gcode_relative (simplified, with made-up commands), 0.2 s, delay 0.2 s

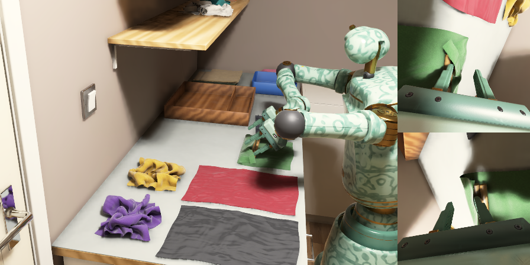R 521 -69 51, 77 -4 -63, -63 4 -78, 44. L 522 74 48, 76 -4 -65, 65 -4 76, 44. Base. Camera 466 1579 740, 16 -91 -39, -98 -19 3

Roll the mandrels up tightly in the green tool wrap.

T1 G91 G1 X-10.2 Y0.8 Z0.6 A0.0 B0.0 C0.0 S46.9
T2 G91 G1 X-10.0 Y0.2 Z0.5 A0.0 B0.0 C0.0 S46.9
